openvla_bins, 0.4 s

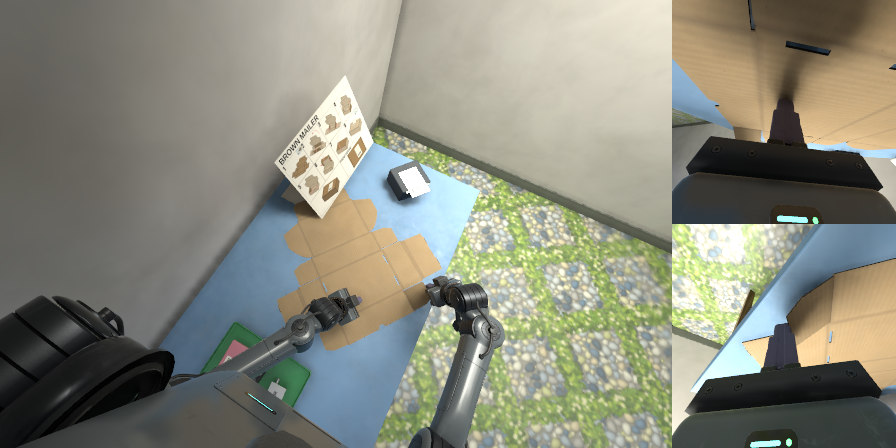R 313 213 846, -8 13 99, -93 35 -12, 0. L 70 258 857, 49 9 87, -42 -85 33, 0. Base. Camera 1713, 0 -36 -93

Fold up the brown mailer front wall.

114 128 113 118 129 121 0 127 129 128 128 128 128 1 128 128 128
